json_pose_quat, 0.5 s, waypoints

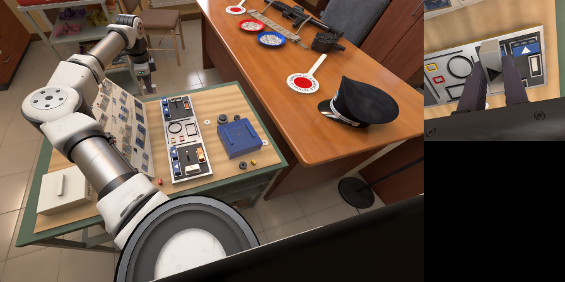R 876 72 190, -2 1 -100, 100 -2 -2, 19. Base. Camera 239 -18 673, 54 -15 -83, -26 -97 0
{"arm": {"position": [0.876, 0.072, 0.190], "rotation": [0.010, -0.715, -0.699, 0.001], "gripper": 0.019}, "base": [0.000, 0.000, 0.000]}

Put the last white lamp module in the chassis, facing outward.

{"arm": {"position": [0.927, -0.006, 0.121], "rotation": [0.028, -0.696, -0.717, -0.007], "gripper": 0.000}}
